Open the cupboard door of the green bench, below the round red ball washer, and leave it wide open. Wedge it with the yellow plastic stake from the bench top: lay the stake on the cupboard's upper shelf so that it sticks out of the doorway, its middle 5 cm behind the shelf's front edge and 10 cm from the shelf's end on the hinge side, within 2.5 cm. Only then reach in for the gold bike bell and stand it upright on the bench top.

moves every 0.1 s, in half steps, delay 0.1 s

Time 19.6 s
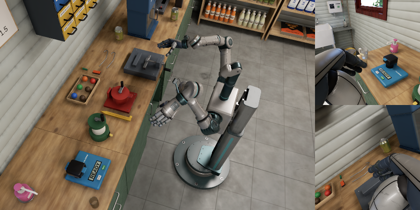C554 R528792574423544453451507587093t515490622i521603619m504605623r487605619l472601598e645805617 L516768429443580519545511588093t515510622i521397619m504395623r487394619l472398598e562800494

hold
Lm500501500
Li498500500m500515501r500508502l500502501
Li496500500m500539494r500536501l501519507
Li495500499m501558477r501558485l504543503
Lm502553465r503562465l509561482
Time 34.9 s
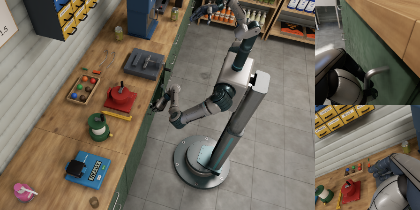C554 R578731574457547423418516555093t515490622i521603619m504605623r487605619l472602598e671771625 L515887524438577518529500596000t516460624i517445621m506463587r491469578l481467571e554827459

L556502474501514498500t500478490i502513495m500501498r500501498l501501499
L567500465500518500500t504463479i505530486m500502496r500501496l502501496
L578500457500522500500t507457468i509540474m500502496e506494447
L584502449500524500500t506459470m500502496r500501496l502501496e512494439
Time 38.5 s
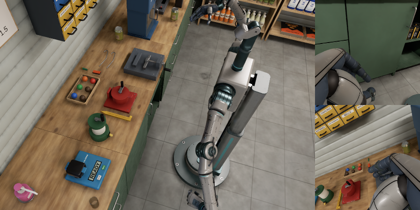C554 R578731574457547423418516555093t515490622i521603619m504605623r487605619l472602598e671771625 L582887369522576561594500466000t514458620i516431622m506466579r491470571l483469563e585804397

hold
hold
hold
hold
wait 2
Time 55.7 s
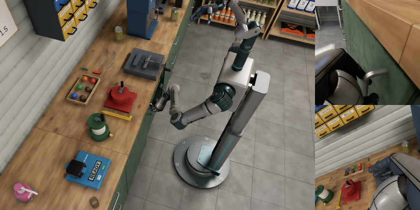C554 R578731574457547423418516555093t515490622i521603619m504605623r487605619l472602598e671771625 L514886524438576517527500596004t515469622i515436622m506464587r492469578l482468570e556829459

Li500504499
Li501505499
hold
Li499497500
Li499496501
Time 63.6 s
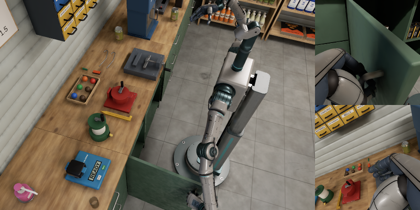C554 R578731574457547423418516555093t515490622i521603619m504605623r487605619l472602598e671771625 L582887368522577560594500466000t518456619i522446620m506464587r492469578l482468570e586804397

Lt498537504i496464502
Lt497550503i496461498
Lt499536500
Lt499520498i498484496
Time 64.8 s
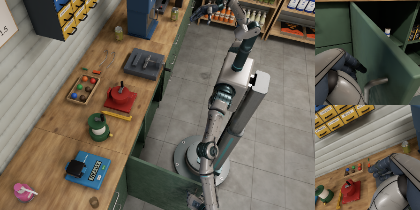C554 R578731574457547423418516555093t515490622i521603619m504605623r487605619l472602598e671771625 L581880365521577560595500467048t515499622i515408622m506464587r492469578l482468570e585801396

L484420461490480503500t500489500i500511501
L481412454486472502500i500512501
Re502500501 L483412456486468502500t500494500i500505500e517386487
L483420465486468505500t500496500i500504500e524392495
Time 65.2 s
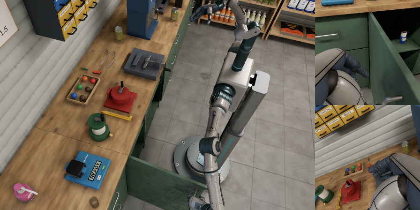C554 R578731574457547423418516555093t515490622i521603619m504605623r487605619l472602598e671771625 L577866357512581557598499481031t515488622i515419623m506464587r492469578l482468570e584783392

L481430479486468509500t500495500i499500500
L476448505489468515500t500495500i500503500
L477458528493468520500t501494498i501510499m500500499r500500498l500500499
L478472548497472525500t500499500i500499500m500500501r499500500l500499500
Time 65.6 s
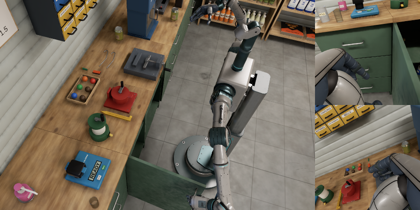C554 R578731574457547423418516555093t515490622i521603619m504605623r487605619l472602598e671771625 L571850353490587548599507508023t515482622i515423623m506464587r492469578l482468570e589761393

L480482562497474528500t500499500i499500500m500500501
L479490574501476530500t501489498i501513498m500501498r500500498l501500499
L480496579502478531500t499500500i500501500m500500499r501500500l501500501
L482502586502480531500t500502500i500498500r501500500
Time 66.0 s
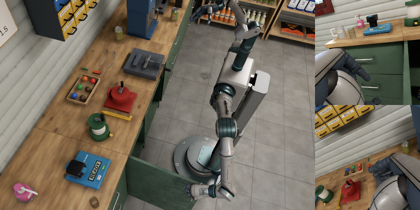C554 R578731574457547423418516555093t515490622i521603619m504605623r487605619l472602598e671771625 L566846365467584543594525524018t515478622i515427623m506464587r491469578l482468570e595747397

L483506589502480531500t499506501m500499501r500500501
L482510593503482534500l500500501
L481512598503484534500e530528482
L480514599503484534500
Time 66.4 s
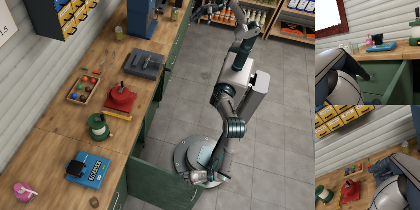C554 R578731574457547423418516555093t515490622i521603619m504605623r487605619l472602598e671771625 L560847386439570536578549539020t515480622i515426623m506463587r492469578l482468570e603745397

L480516599504484532500
L475516603504486532500
L470514607505486531500
L464512605506488529500
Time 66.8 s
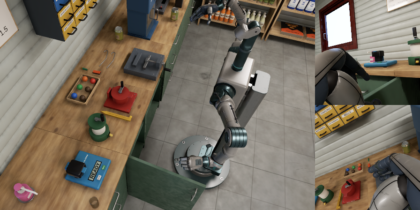C554 R578731574457547423418516555093t515490622i521603619m504605623r487605619l472602598e671771625 L554849408420552529559565548020t515480622i515426623m506463587r492469579l482468571e609757391

L459510601507490525500
L454508590507492517500e452586495
Re500502500 L454506580508494513500e426572506
L457504570507498510500e423558514
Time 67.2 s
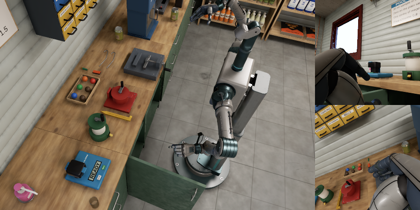C554 R578731574457547423418516555093t515490622i521603619m504605623r487605619l472602598e671771625 L545850428410536524543571556020t515480622i515426623m506463587r492469579l482468571e603777388

L461500558507500507500e434540516
L463498547506500505500e461532514
L463496545508500503500e495532506
L449494554512502501500
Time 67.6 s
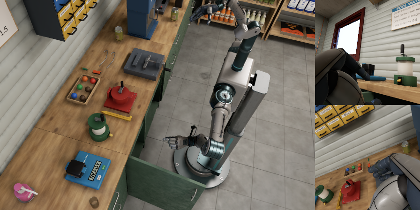C554 R578731574457547423418516555093t515490622i521603619m504605623r487605619l472602598e671771625 L536850440408530524539570560020t515480622i515426623m506463587r492469579l482468571e590787391

L432492564517504497500
L416486562520508490500
L406482558521514485500
L403478549521516481500
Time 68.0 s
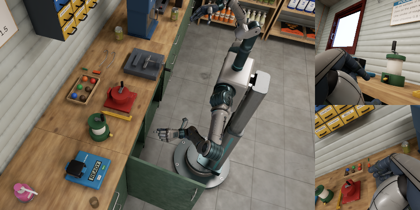C554 R578731574457547423418516555093t515490622i521603619m504605623r487605619l472602598e671771625 L523848451409529530541562566020t515480622i515426623m506463587r492469579l482468571e589794392

L403476536524518478500
L405474533523518475500
L404472534523516472500
L408472532521510471500
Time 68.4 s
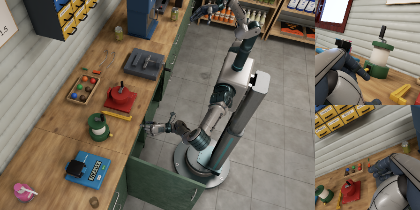C554 R578731574457547423418516555093t515490622i521603619m504605623r487605619l472602598e671771625 L500843461421537549561540568020t515480622i515426623m506463587r492469579l482468571e570778399

L407470529519506467500
L416470528516500465500
L424470527513494465500
L441472527507488466500
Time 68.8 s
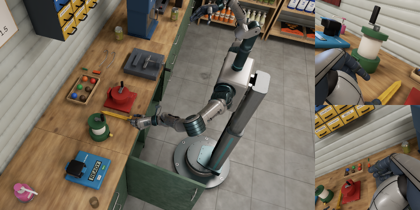C554 R578731574457547423418516555093t515490622i521603619m504605623r487605619l472602598e671771625 L481837468432547557569515571020t515480622i515426623m506463587r492469579l482468571e562760407

L455474524502484467500
L474478518495478469500
L487480515491474471500
L496486512487474473500
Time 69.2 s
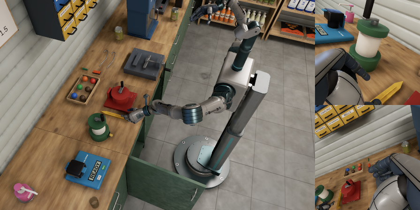C554 R578731574457547423418516555093t515490622i521603619m504605623r487605619l472602598e671771625 L473832472438562548561500579020t515480622i515426623m506463587r492469579l482468571e558749416

L497490510486472475500
L496496512486472475500
L492504511488472476500
L486520512489474477500
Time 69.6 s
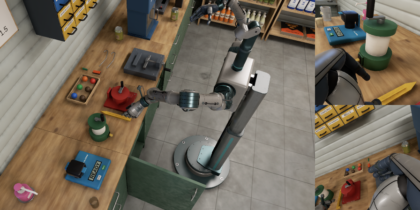C554 R578731574457547423418516555093t515490622i521603619m504605623r487605619l472602598e671771625 L472830474442576529544498590020t515480622i515426623m506463587r492469579l482468571e553740431

L479536515488476479500
L478546514492482484500
L477546511496490492500
L482540504498494496500
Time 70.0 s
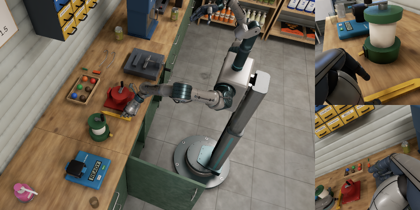C554 R578731575457547423418516555093t515490622i521603619m504605623r487605619l472602598e671771625 L468839477450585515529500596020t515480622i515426623m506463587r492469579l482468571e546743445

L486532502
L492520501
L496508502
hold
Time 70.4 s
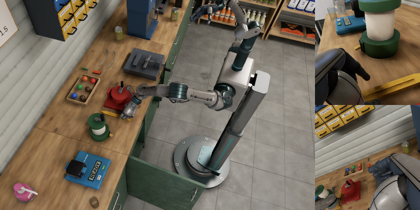C554 R578731574457547423418516555093t515490622i521603619m504605623r487605619l472602598e671771625 L465845477450586514527500596020t515480622i515426623m506463587r492469579l482468571e542748449

hold
hold
L498504499
L498508499
L500510500
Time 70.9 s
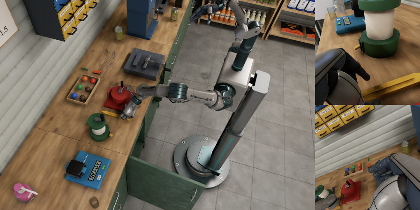C554 R578731574457547423418516555093t515490622i521603619m504605623r487605619l472602598e671771625 L465846477450586514527500596020t515480622i515426623m506463587r492469579l482468571e542749449

L500510500
L500512500
L500512500
L500512500
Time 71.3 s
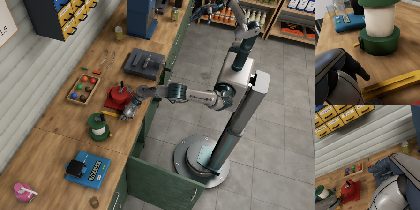C554 R578731574457547423418516555093t515490622i521603619m504605623r487605619l472602598e671771625 L465848477450586514527500596020t515480622i515426623m506463587r492469579l482468571e541750450

L500510500
L500512500
L500512500
L500512500
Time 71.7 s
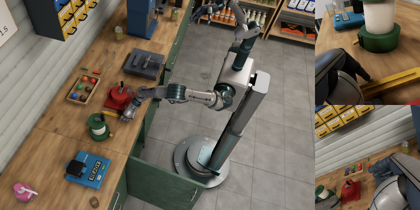C554 R578731574457547423418516555093t515490622i521603619m504605623r487605619l472602598e671771625 L465850477450586514527500596020t515480622i515426623m506463587r492469579l482468571e541751451

L500500500
hold
hold
hold
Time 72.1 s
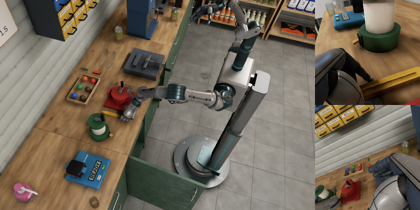C554 R578731574457547423418516555093t515490622i521603619m504605623r487605619l472602598e671771625 L465850477450586514527500596020t515479622i515426623m506463587r492469579l482468571e540752450

hold
hold
Lt500495501i500507500
Lt500495500
Lt500495500i500507500
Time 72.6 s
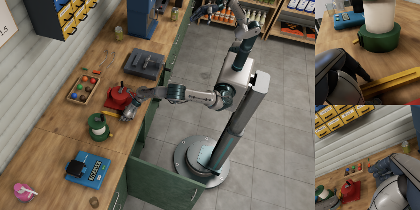C554 R578731574457547423418516555093t515490622i521603619m504605623r487605619l472602598e671771625 L465850477450586514527500596017t515478622i515428623m506463587r492469579l482468571e540752451

Lt499495499i500507499
Lt499496500i500506499
Lt499496500
Lt500496500i500501500
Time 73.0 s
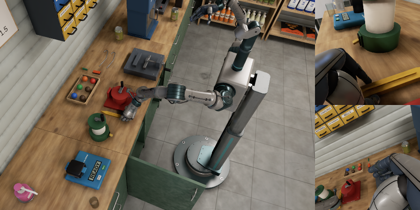C554 R578731574457547423418516555093t515490622i521603619m504605623r487605619l472602598e671771625 L465850477450586514527500596007t515473622i516437622m506463587r492469579l482468571e540752451

Lt500498499i500497500
Lt501491497i501506499m500501497r500501497l501500498
Lt501488496i502511497m500502496r500501496l502501496
Li502513497m500502496
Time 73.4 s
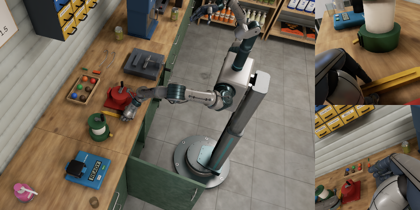C554 R578731574457547423418516555093t515490622i521603619m504605623r487605619l472602598e671771625 L465851477450586514527500596004t515470621i516436622m506464585r492469578l482468570e540752451

Lt501489497i502513497m500502496r500501496l502501496
Lt501488496m500502496r500501496l501501496
Lt501487496i501513497m500501496r500501496l501501496
Lt502486495i502514496m501501496r500501496l501501496
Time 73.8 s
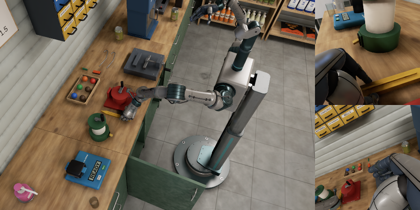C554 R578731574457547423418516555093t515490622i521603619m504605623r487605619l472602598e671771625 L465851477450586514527500596003t515469621i516437622m506466581r492470574l483469565e540752451

L502494501t502484495i502516496m501501496r500501496l501500497
L506484499t502483495i503518495m500501496r500501496l501500497
L514472498500498500500t502482494m500501496r500501496
L528464495500494500500t502481494i503518495m500501496r500501496l500500498
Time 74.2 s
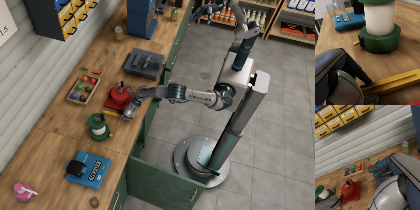C554 R578731574457547423418516555093t515490622i521603619m504605623r487605619l472602598e671771625 L466848477450586514527500596002t515469622i516438622m507467576r492471569l484470560e541751450

L545462493500488500500t502480493i503519494m500501496r500500496l500499499
L570468492500478500500i503520494l500499499
L591478490498470499500t503476490i504523492m500500497r500500497l500499499
L603490488498466499500t504473489i505526491m500499498r500500497
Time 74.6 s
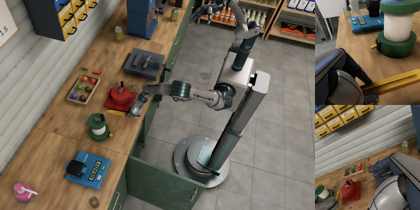C554 R578731574457547423418516555093t515490622i521603619m504605623r487605619l472602598e671771625 L478841476449585508515500599001t515469622i516438622m507468572r492472566l483469557e545743448

L607498486500464500500t505471487i504529488
L609500482500462500500
L610502481498462499500i505528489
L612502482500462497500r499499498
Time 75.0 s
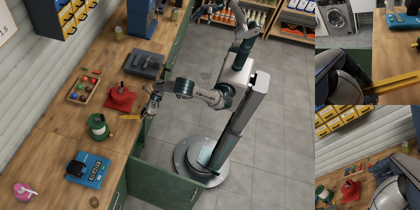C554 R578731574457547423418516555093t515490622i521603619m504605623r487605619l472602598e671771625 L501840472448585494489500599001t514469622i516439622m507467570r492472565l483469557e548738448

L606502483501464498500
L599504483500466500500
L589504483498468499500
L571502487500476497500
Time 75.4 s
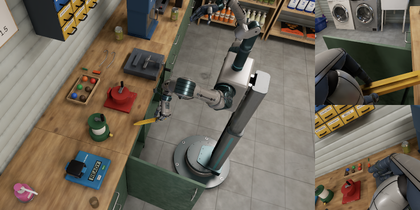C554 R578731574457547423418516555093t515490622i521603619m504605623r487605619l472602598e671771625 L521840468451585483467500594001t515469622i517439622m507467570r492471564l483469556e549737447

L550502489501482498500
L524502495
hold
L502500501
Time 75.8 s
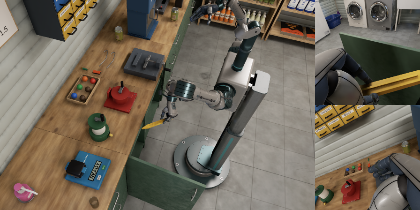C554 R578731574457547423418516555093t515490622i521603619m504605623r487605619l472602598e671771625 L532840466454586477454499589001t515469622i517439622m507467570r492471564l483469556e549738444

L502500501498500499500
L500500500
Lt506471486
hold
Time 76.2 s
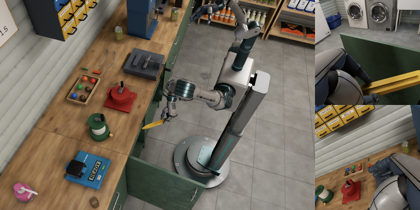C554 R578731574457547423418516555093t515490622i521603619m504605623r487605619l472602598e671771625 L532840466454586476454500589001t515469622i517439622m507467570r492471564l483469556e549738445

R500504500 L500504500
R500510500e500510500 L500510500e500512497
R500518500e500518500 L500518500e502520497
R500524500e500524500 L500524500e501524498
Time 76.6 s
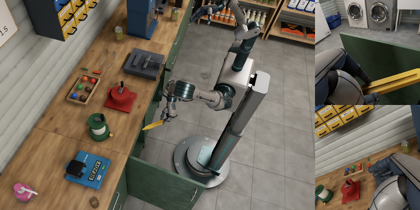C554 R578733574457547423418516555093t515490622i521603619m504605623r487605619l472602598e671772625 L532842466454586476454500589001t516469622i517438622m507467570r492471564l483469556e548740445

R500530500e500530500 L500528500e500528500
R500536500e500536500 L500536500e500536500
R500542500e500542500 L500542500e500542500
R500548500e500546500 L500546500e499544502
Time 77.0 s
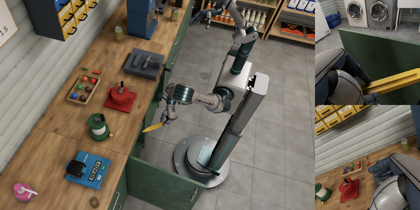C554 R578739574457547423418516555093t515490622i521603619m504605623r487605619l472602598e671779625 L532848466454586476454500589001t516469622i517438622m507467570r492471564l483469556e548746445

R499552502e503550500 L500552500e495548504
R500546500e503544500 L500548500e496546502
R500542500e500542500 L499542502e499542502
R500540500e500540500 L500540500e501540498
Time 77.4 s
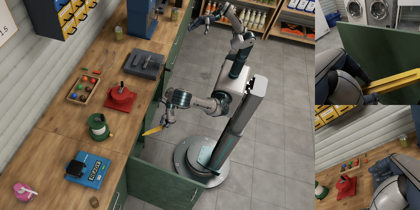C554 R578750574457547423418516555093t515490622i521603619m504605623r487605619l472602598e671789625 L532860466454586476454500589001t516469622i517438622m507467570r492471564l483469556e548756445

R500540500e500540500 L500540500e501540498
R500542500e500540500 L500540500e501540498
R500544500e500544500 L500542500e500542500
R500542500e500542500 L500542500e500542500
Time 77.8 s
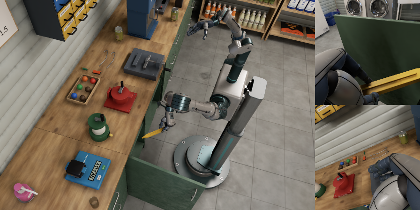C554 R578758574457547423418516555093t515490622i521603619m504605623r487605619l472602598e671798625 L532868466454586476454500589001t516469622i517438622m507467570r492471564l483469556e548765445

R500540500e500540500 L500540500e501540498
R500542500e500542500 L500542500e500542500
R500540500e500540500 L500540500e501540498
R500540500e500540500 L500540500e501540498
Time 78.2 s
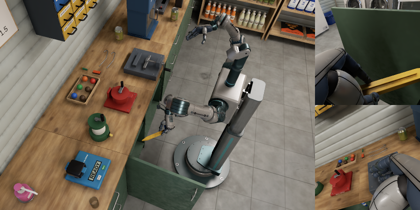C554 R578769574457547423418516555093t515490622i521603619m504605623r487605619l472602598e671807625 L532878466454586476454500589001t516469622i517438622m507467570r492471564l483469556e548774445

R500542500e500542500 L500542500e500542500
R500542500e500542500 L500542500e500542500
R500542500e500542500 L500540500e501542498
R500542500e500542500 L500542500t505472487e500542500
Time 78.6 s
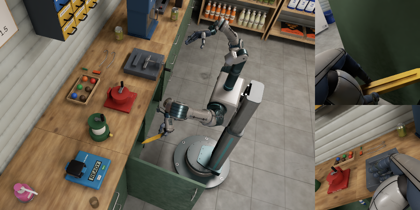C554 R578778574457547423418516555093t515490622i521603619m504605623r487605619l472602598e671816625 L532887466454586476454500589001t516469622i517438622m507467570r492471564l483469556e548783445

R500542500e500544500 L500544500e500542500
R500540500e500542500 L500542500e501542498
R500544500e500544500 L500542500e500542500
R500542500e500542500 L500542500e500540500
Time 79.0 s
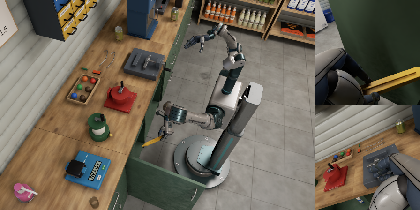C554 R578787574457547423418516555093t515490622i521603619m504605623r487605619l472602598e671825625 L532896466454586476454500589001t517469622i517438622m507467570r492471564l483469556e548793445

R502540501e500540500 L500540500e500540500
R500538500e500538500 L500538500e501538498
R500542500e500542500 L502540501e500542500
R500544500e500544500 L502542501e500542500
